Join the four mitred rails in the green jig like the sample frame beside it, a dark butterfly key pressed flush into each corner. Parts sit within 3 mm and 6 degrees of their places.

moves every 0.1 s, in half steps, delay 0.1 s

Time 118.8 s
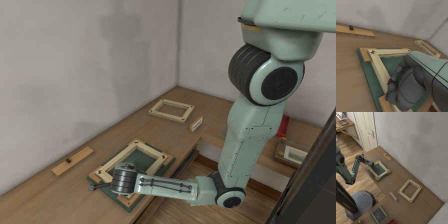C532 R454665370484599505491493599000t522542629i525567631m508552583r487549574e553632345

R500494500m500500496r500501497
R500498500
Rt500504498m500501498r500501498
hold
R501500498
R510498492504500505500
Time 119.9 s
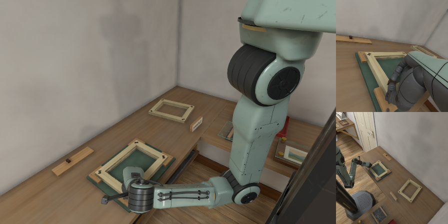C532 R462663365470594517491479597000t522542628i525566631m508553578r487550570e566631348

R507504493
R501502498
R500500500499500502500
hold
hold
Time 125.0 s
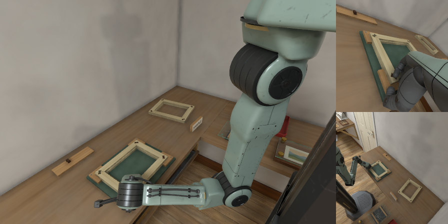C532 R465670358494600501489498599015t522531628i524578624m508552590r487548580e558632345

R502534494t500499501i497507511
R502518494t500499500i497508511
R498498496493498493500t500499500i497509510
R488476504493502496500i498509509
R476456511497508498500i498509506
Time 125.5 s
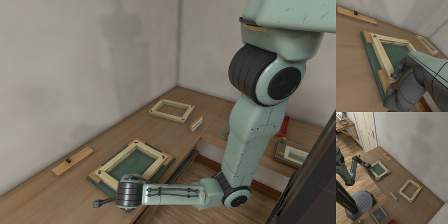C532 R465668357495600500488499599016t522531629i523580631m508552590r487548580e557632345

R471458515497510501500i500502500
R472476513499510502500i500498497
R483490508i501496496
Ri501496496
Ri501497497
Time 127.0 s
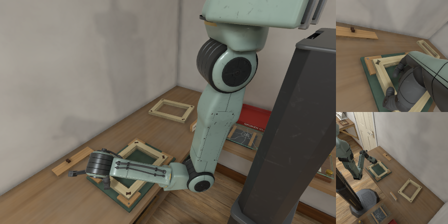C532 R440661377495600499495501600018t522530628i523582631m508552590r487548580e529632360

B523500501
B510500500
hold
hold
hold
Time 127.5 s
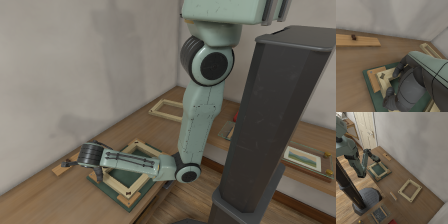C532 R432660384495600499495501600018t522530628i523582631m508552590r487548580e521632368

hold
hold
hold
hold
R479496510502508501500
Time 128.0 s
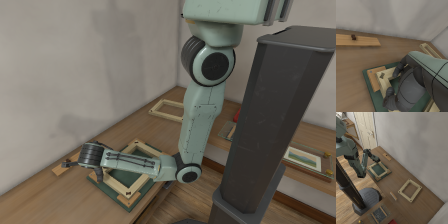C532 R432660384495600499495501600018t522530628i523582631m508552590r487548580e522632368

R452494521502516504500
R426494532504524505500
R410496539506532506500
R405496542504534508500
R405498542504534508500
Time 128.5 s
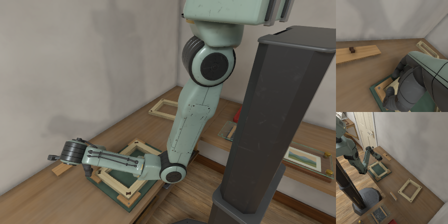C532 R418659391491600503513498599018t522530628i523582631m508552590r487548580e504629366

R410500539506532506500
R415500537507530504500
R425506534506526506500
R435514529506522506500
R444520523505518503500
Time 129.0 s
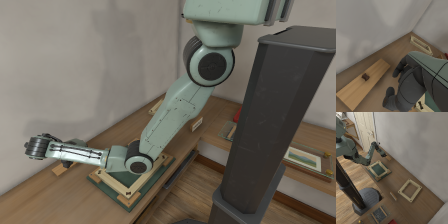C532 R393660402488599511542495591018t522530628i523582631m508552590r487548580e476617368

R457526517503514502500
R472532513502510504500
R487524506
R494508501
hold
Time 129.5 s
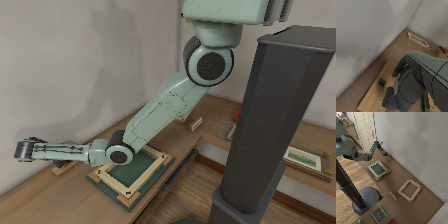C532 R383667407488598515553493585018t522530628i523582631m508552590r487548580e463608369

R501500498500500500500
hold
R499500502i500499500
R489506512t500503500i500495500
R478514522500502500500t500504500
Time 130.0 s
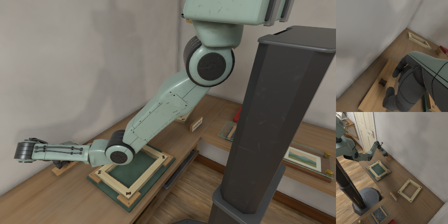C532 R383667407488598515553493585018t522530629i523582631m508552590r487548580e463608369

R481518518t500504500i501495500
R489522509t500503500i500496500
R498518503
R500510500t500502500i500499500
Rt500499500i500499499
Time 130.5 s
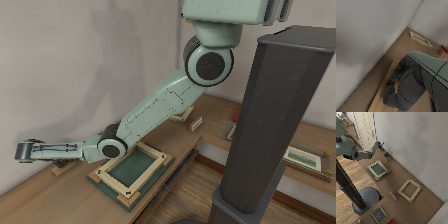C532 R379672410488598516554493584009t522535629i524575631m508552590r487548580e457603371

Rt500501499i500497498m500500497r500500498
Rt500501500i500501500m499500500r499500500
Rt500501500i500499500r500500501
Ri500500501m500500502r500500501
R502500501t500503500i500496500
R502502501t500504500i500495500
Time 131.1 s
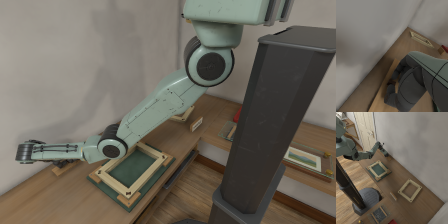C532 R379672410488598516554493584007t522537628i524574630m508552589r487548580e457603371

Rt500504500
Rt500503500i501495500
Rt500503500i501495500
Rt500503500i501495500
Rt500499500i500500499
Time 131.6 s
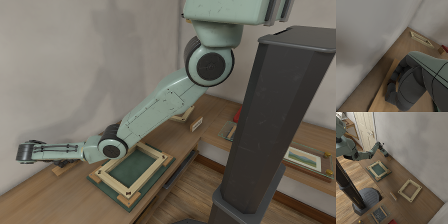C532 R379673410488598516554493584000t522541629i525567631m508552590r487548580e457603371

Rt500502498i500498498m500500498r500500498
Rm500499496r500500496
Rt501504498i501497499
R500494500m500500496r500500496
R500484500i500497499m500500496r500500497
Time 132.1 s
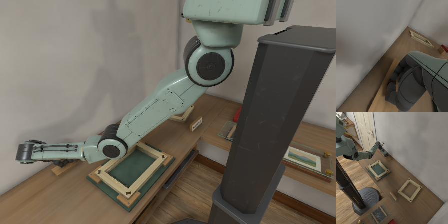C532 R379673410488598516554493584000t522542628i525567630m508552586r487548576e457603371

R501474498m500500496r500500497
R505466496t500503499m500500496r500501497
R512456493
R516452491m500501498r500501498
R512468493t500504499m500501498r500501498
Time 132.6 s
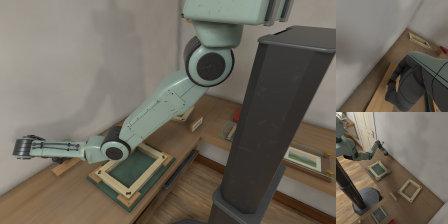C532 R380665410488598515553493584000t522542628i525567630m508552580r487549572e460606370

R505490496i501496499m500501498r500501498
R500500500r500501499
hold
hold
hold
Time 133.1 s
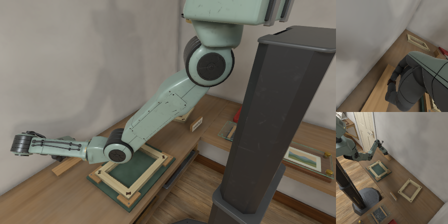C532 R381661409488598516554493584000t522542629i525566631m508553578r487551569e462607370

R512496496502482501500
R523494491504464501500
R531496489506456502500
R535496490505452503500
R537498491505450503500
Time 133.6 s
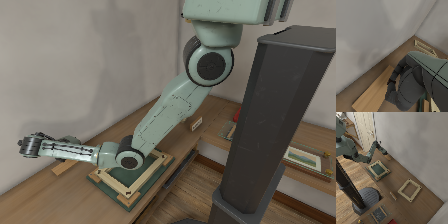C532 R385660407484598515534491594000t522542629i525566631m508553578r487551569e474616369

R538500489505444503500
R541502489506440506500
R544502488506436506500
R548502486503432507500
R547500488503434507500
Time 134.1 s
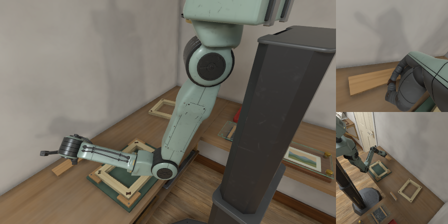C532 R396659404475596508480487597000t522542629i525566631m508553578r487551569e504629369

R541500489502440508500
R535502490502444508500
R534502492500448507500
R532502492498454506500
R529502493498456506500
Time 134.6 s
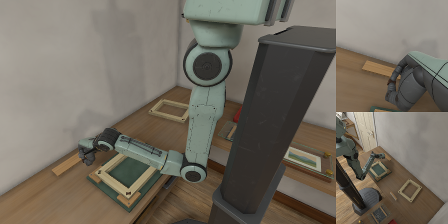C532 R407659400469595493431483571000t522542629i525566631m508553578r487551569e530632369

R528502494499456504500
R528502494499456504500
R526502493497456505500
R526502493497456505500
R527504492498452503500
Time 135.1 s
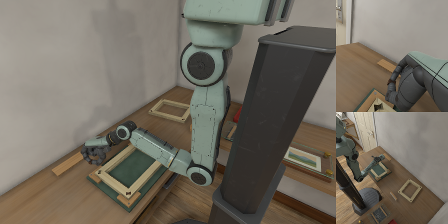C532 R415660397470593479409479537000t522542629i525566631m508553578r487551569e536631365

R530508491498448503500
R529512493495452504500
R524518492496460502500
R516516494497472501500
hold
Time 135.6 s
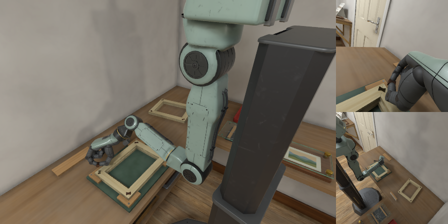C532 R423662395478591465403475496000t522542629i525566631m508553578r487551569e530632367

R500502500498496499500
hold
hold
R501502488498500499500
R501506477497500498500
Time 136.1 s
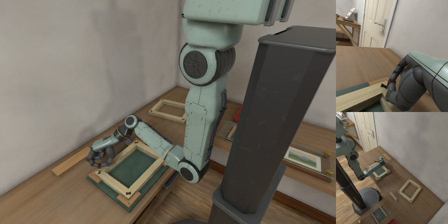C532 R423663394480591463404475490000t522542629i525566631m508553578r487551569e529632369

R502508479
R502508487
R499506494
hold
R500500500
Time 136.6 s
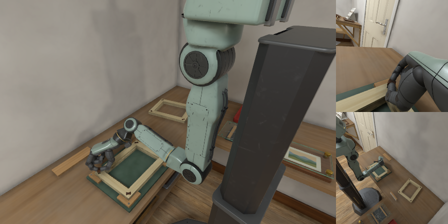C532 R424665390481591462403476491000t522542629i525566631m508553578r487551569e531632367

hold
hold
R501504498499500502500
R501508498
R501508498497500501500
R502508501t501504499i500496498
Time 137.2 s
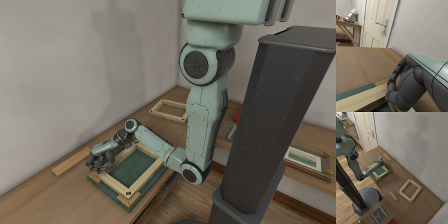C532 R424666390481590461404475491000t522542629i525566631m508553578r487551569e531632367

hold
R502502504
R505500503504500498500
R503500502506500494500
R500502500508500491500
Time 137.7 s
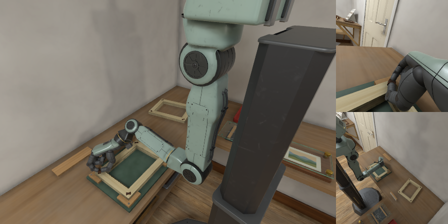C532 R424667390481590461403476491000t522542629i525566631m508553578r487551569e531632367

R497502501511500488500
R498500499513500487500
R499500494514500486500
R498502496512500486500
R497502498511500488500
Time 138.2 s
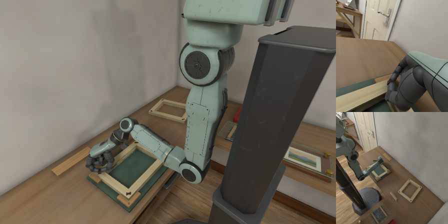C532 R425667390492595471401488489000t522542629i525566631m508553578r487551569e529632368

hold
R498502499502500501500
hold
hold
R498498499
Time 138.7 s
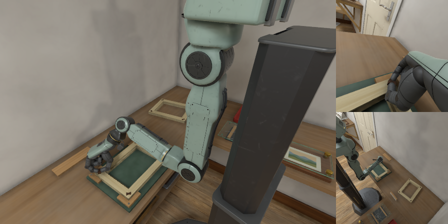C532 R424667390496597476401493488000t523542629i525566631m508553578r487551569e528632369

R498494499499500502500
R500492500490500512500
R500494500481500521500
R501498503478500522500
R501502503482500517500
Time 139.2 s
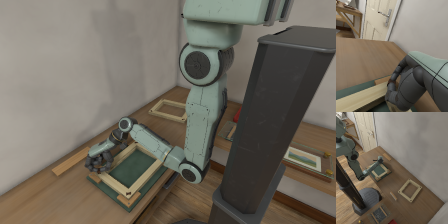C532 R424666390488594469402484489000t523542629i525566631m508553578r487551569e530632368

R499504502491500511500
R498502499498500503500
hold
hold
R502502501502500501500
